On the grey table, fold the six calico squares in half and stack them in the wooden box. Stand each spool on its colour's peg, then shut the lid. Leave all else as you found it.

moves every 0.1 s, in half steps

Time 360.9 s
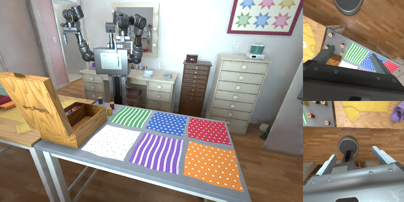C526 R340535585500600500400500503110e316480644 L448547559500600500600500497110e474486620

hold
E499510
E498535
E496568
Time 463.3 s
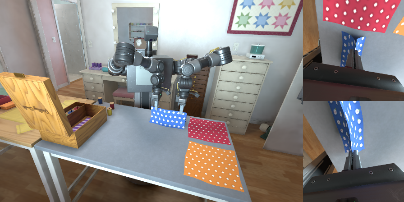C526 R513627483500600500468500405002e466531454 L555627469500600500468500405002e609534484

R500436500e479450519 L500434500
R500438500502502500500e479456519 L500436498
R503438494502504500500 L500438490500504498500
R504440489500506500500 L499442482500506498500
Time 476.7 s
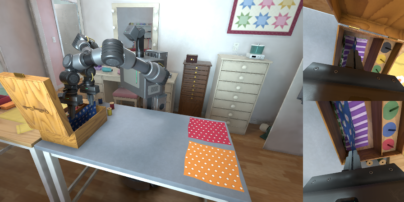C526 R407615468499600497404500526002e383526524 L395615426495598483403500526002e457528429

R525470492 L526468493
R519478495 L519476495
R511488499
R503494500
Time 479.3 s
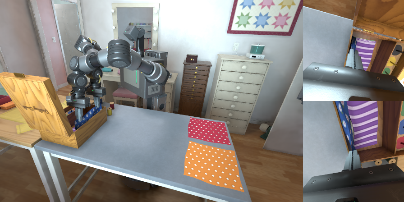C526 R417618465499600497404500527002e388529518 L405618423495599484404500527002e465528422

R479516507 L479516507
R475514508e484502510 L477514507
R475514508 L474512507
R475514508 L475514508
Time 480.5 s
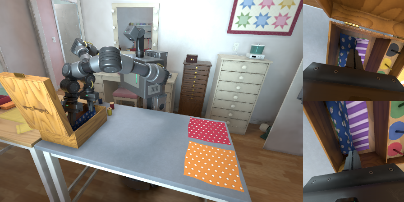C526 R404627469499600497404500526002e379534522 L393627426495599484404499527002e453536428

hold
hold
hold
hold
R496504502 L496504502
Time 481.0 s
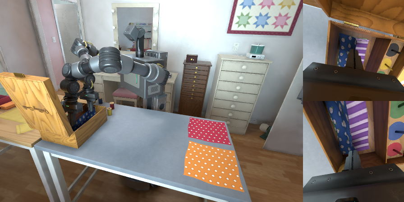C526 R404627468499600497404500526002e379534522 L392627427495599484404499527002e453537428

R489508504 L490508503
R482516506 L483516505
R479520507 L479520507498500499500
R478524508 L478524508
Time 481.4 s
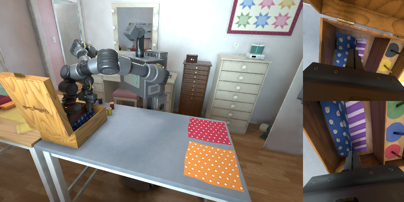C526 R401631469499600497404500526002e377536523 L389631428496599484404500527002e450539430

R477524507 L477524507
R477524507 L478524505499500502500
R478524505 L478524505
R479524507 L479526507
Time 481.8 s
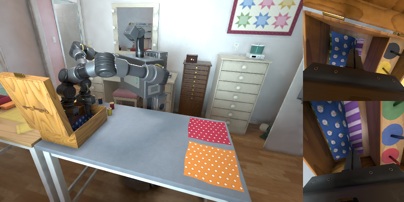C526 R396636471499600497404500526002e374540524 L385636429495598483404500527002e445544433

R479524507499502502500e488512506 L478524508
R479524507e487512507 L479526507
R479524507e488512506 L481524505
R483522505e491510505 L483520505
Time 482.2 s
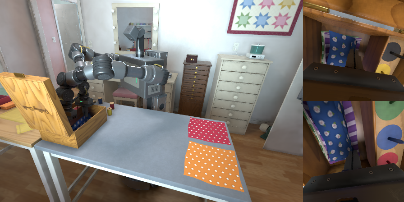C526 R392641472499600496404500527002e372542525 L381641430495598483404500527002e441548436

R488516503 L488516503
R493508502500500500500 L493508502
L499502502
hold
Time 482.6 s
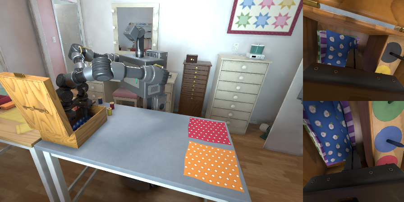C526 R391642472499600496404500527002e371544525 L379642430495598483404500527002e440550438

hold
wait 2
R502500501500500500513 L500500500500500500513
hold
hold
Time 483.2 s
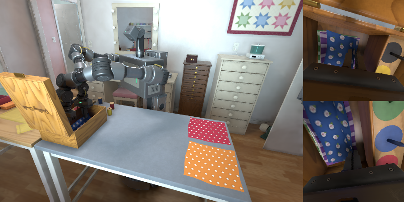C526 R391642472499600496404500527010e371544525 L379642430495598483404500527015e440550438

hold
hold
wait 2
R497500500 L496500502
R492500501500498500500 L492500504500498500500
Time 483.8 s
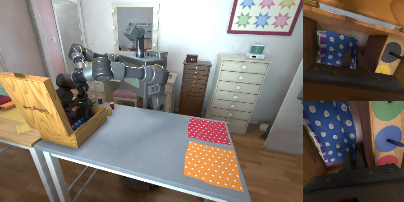C526 R391642472499600496404500527015e371544525 L379642430495598483404500527015e440550438

R488500503 L489500504
R489496504 L490496503
R493472502 L493472502
R499444502 L497444500
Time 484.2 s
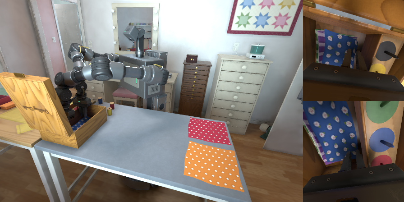C526 R388639473499600496403500526015e370542527 L377639431495598483403500526015e438550440

R502428501 L500428500
R502430501 L502430501
R500434500501498498500 L500434500
R498436499e513454516 L500436500500498497500
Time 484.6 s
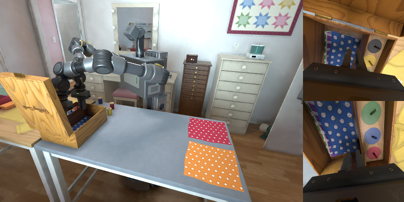C526 R389625473499600496403500526015e371534530 L377625431495598483403500526015e440542441

R504436498 L506436499
R514438498 L514436498500500500500e516452505
R528442497 L528440494
R539448493 L539448493
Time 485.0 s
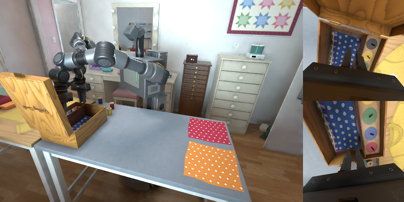C526 R392613472499600496403500525015e375525532 L381613430496598483403500526015e444533442

R547456489 L547458489
R550462489 L550462489
R545470492 L545470492
R535480495 L535478495
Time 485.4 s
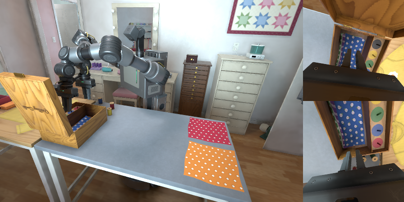C526 R401606470499600497403500525015e380521530 L390606429495598483403500525015e453525436

R521488496 L520488498
hold
hold
hold
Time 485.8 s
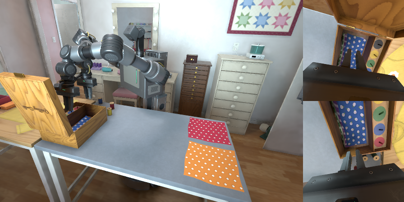C526 R403605470499600497403500525015e382520529 L391605428496598483403500525015e455524434

L500500500
R499500507500498500530 L505500504504496498530
R499500517501490498500 L515500510514490496500e508492499
R497500526503484500500 L522500517522484495500e517490491
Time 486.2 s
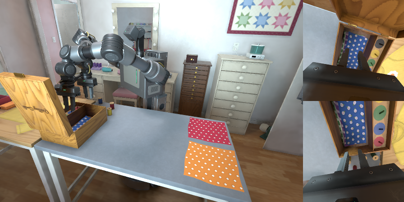C526 R403605472500600497402501521034e381520530 L393605429498599488402501521035e455524434

R496500530506480499500 L527498521524480496500
R497500526506484499500 L523498519521484496500
L514500508512490497500
R499500504500498500500
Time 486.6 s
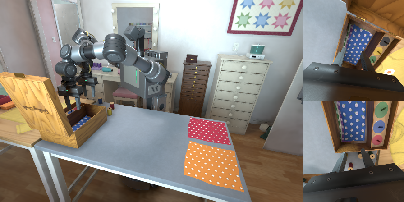C526 R402605476500600500401500513045e380519533 L397605432500600500401500512045e458524431

L500500500
hold
R500500500
hold
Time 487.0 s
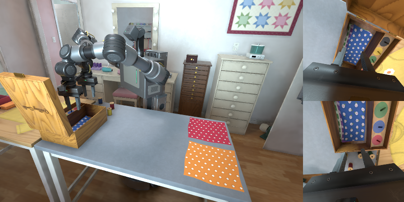C526 R402605476500600499401500513045e379519533 L397605432501600500401501512045e458524431

B497500500
B486500500
B470500500
B457500500
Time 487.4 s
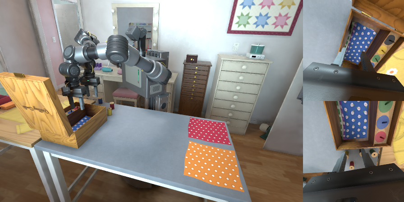C526 R408606481501600500401501513045e385519537 L402606437501600501401501512045e463524435

B450500500
B448500500
B455500501
B467500501
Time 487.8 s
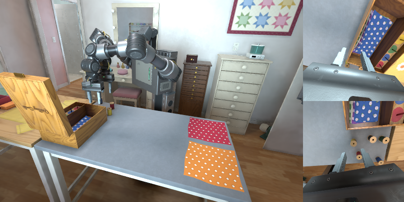C526 R426604496500600499401500513045e401519550 L421604452500600499401500512045e480524448

B482500500
B495500502
B501500507
B501500515
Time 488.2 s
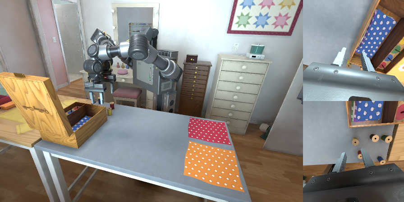C526 R428605495500600499401500511045e405519552 L423605451501600500401501510045e484524451

B500500523
R506498499 L506498499 B500500531
B500500538
B500500544
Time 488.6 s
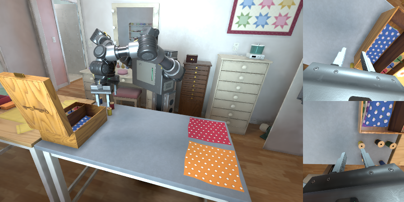C526 R437605487500600499400500501045e407519542 L436605443501600500400501500045e495524449

B500500550
R501500499 B500500556
R503498500500498500500 L503498500 B500500561
B500500566
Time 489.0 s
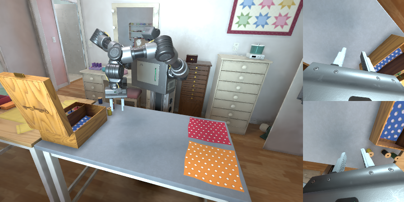C526 R453605474500600500401500483045e413519524 L460605431501600500402501483045e516524447

B500500570
R502500499 L503500501 B500500574
Re505494501 B500500577
B500500580
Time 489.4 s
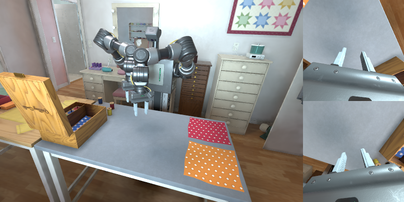C526 R476605462501600500408500461045e426518503 L494605422501600500408501460045e544524450

B500500582
B500500583
B500500582
B500500582
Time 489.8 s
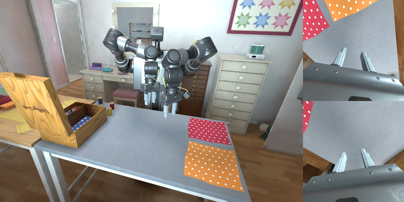C526 R505605456501600500421500439045e446518483 L532605421500600500421501439045e573524461

B500500582
B500500580
B500500578
B500500574
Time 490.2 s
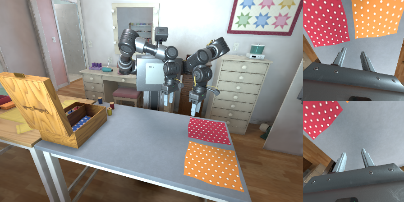C526 R533605457500600500438500422045e470518469 L567605430500600501438501421045e598524479

B500500570
B500500566
B500500561
L498500499 B500500556
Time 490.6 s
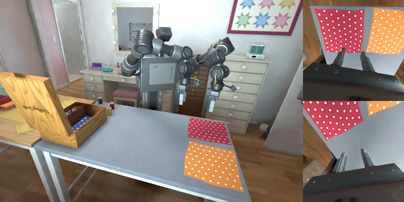C526 R555605463501600500455500411045e491518462 L594605443500600501455501411045e615524498

B500500550
R498500499 B500500543
B500500536
L498498499 B500500529
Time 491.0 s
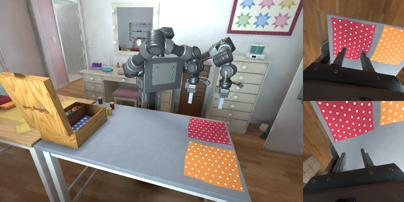C526 R568605468500600500466500406045e506518460 L609605454500600500466500406045e624524512

R496500500 L496498498 B500500522
B500500514
R496500498500502500500 L496500498 B500500507
hold
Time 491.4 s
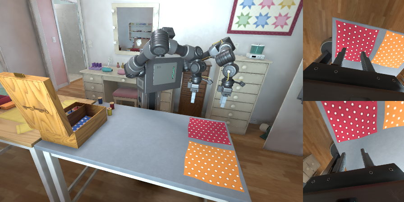C526 R571605470500600500469500405045e511518459 L613605457500600501470501405045e626524517

hold
hold
hold
R507516495 L506516497
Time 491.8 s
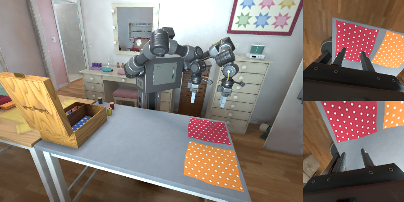C526 R571605470500600500469500405045e511518459 L613605457500600501470501405045e626524517

R514534487500498500500 L513534489
R521560477500496500500 L523560483500498500500
R526576473500496500500 L527578478
R526586475500496500500 L527588478499496502500
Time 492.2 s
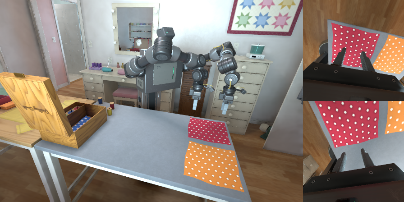C526 R575618466500600500471500404045e516525457 L617618453500600501471501404045e628531513

R522588480e534556491 L524590481
R514590487 L515590488498498499500
R509592491 L508592493
R505592496500498500500 L505592496
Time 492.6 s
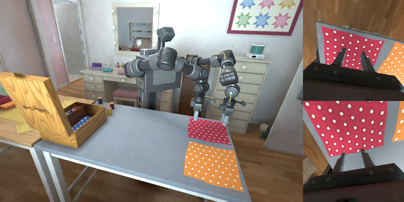C526 R578636463500600500472500404045e522538455 L620636451500600500472500404045e630543509

R501590498 L503590499
R500576500 L500574500
R499554502 L499554502
R499528502 L497528501
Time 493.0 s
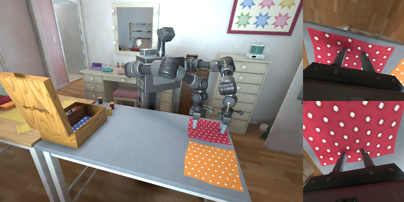C526 R578650463500600501472500404045e525549453 L621650451500600500472500404045e631554507

Re504504502
R500500500 L500500500
hold
hold
hold
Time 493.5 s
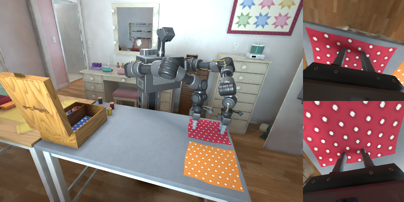C526 R578650463500600500472500404045e525550453 L621651451500600500472500404045e631555507

hold
R500502500 L500502500
R500504500 L500504500
R500506500 L500506500
R500506500 L500506500
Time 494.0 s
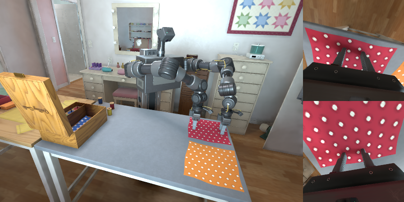C526 R578651463500600500472500404045e525550453 L621651451500600500472500404045e631555507

R500506500 L500508500
R500508500
L500506500
R500506500
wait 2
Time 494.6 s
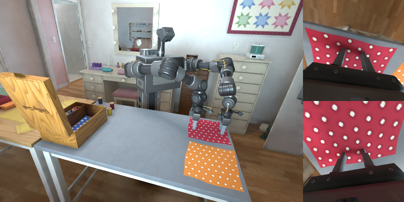C526 R578651463500600500472500404045e526550453 L621651451500600500472500404045e631555507

R500506500500500500493 L500506500500500500493
hold
R500506500500500500493 L500508500500500500493
R498506499500500500493 L500506500500500500493
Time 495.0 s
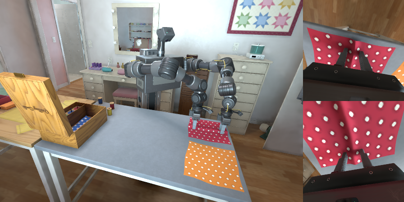C526 R578651463500600500472500404034e526550453 L621651451500600500472500404032e631555507

L498506499500500500493
R498506499500500500493 L498508499499500502493
L498508499501500503493
R500506500502500501493 L500506500502500501493
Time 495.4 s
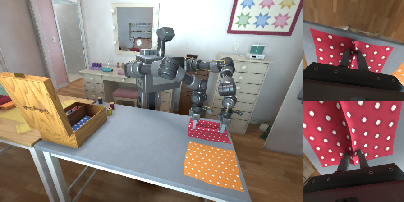C526 R578651463501600500472500404021e525550453 L621651451500600500472500404019e631555507

L499506497500500500493
R499508497500500500493 L501508498500500500493
L500508500500500500494
R500506500500500500494 L500506500500500500495
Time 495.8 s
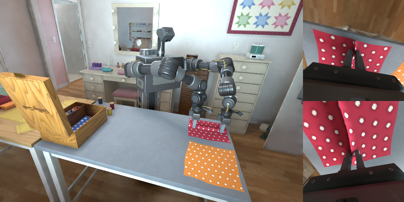C526 R578651463501600500472500404008e525550453 L620651451500600500472500404006e631556507

hold
R500506500502500501497 L501508498500500500497
hold
R500506500500500500497
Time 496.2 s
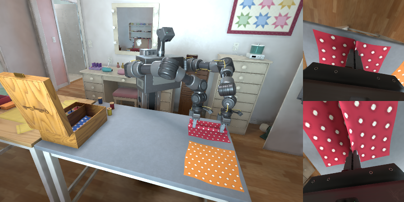C526 R578651463500600500472500404002e525550453 L620651451500600500472500404002e631555507

hold
R500508500 L500506500500500500497
hold
R500506500 L500508500
hold
hold
hold
R500508500
hold
R500506500
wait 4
R500494500 L500494500
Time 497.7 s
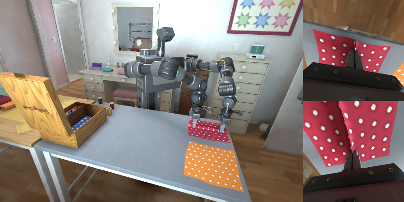C526 R578651463501600500472500404002e525550453 L620651451500600499472500404002e631555507

R500480500 L500480500502500501500
R500456500 L500456500
R499440502 L499440502
R499434502499502502500 L499432502
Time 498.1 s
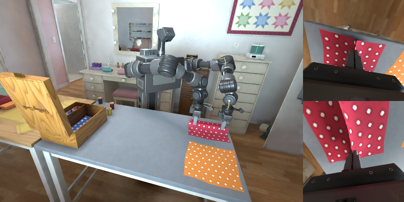C526 R578644463501600500472500404002e524545453 L620644451500600500472500404002e631551508

R500434500 L499434502
R501434498e489452512 L500434500
R501434498e486450513 L500436500
R500434500e486452513 L498434499
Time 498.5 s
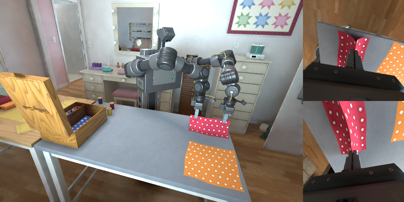C526 R579630463500600500471500404002e522536456 L620631451500600500472500404002e630542510

R499434502e486456513 L497434501
R499434502 L500434500
R500434500 L502434501
R501436503 L499434502501502498500
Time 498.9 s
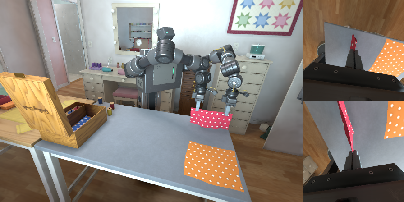C526 R578617463500600500472500404002e519528458 L620617451500600500472500404002e628534512

R500434509501502498500 L497434505500504496500
R496436516500506500500 L495436506498504495500
R496438520500508500500 L494438508498506495500e480452517
R499440524498510499500 L492440511497510492500e475446521
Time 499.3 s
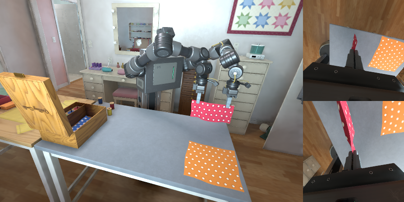C526 R578604466500600500468500405002e517520462 L619604452503600499469500405002e624526514

R499440529499510497500 L493442514497510489500e475442525
R496444534499512497500 L491444518495512488500e481446528
R496448538501514498500 L488448519496514486500
R497462537501514498500 L488460519495514488500
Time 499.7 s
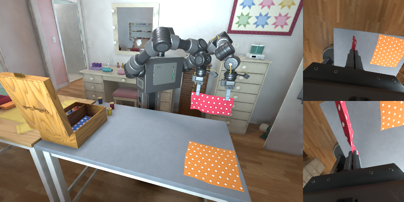C526 R577593472502600499461500408002e514514466 L618593455511599496461500408002e620515520

R497474528500510500500e494480515 L491474513496512491500
R499488515500506500500 L496488507
L499496502499502497500
hold
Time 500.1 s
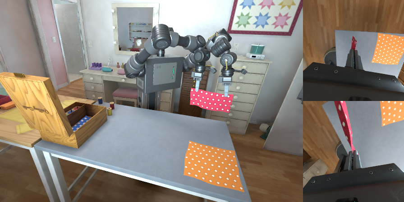C526 R577590476502600499456500410002e513511468 L616590457515599493457500410002e619512522

hold
hold
hold
hold
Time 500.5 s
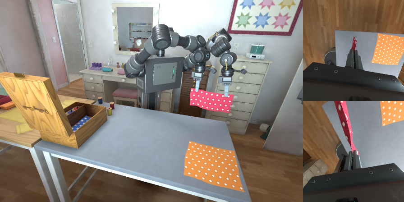C526 R577590476502600499456500410002e513511467 L616590457515599493457500410002e619511522

hold
B500500497
B500500491
B500500483
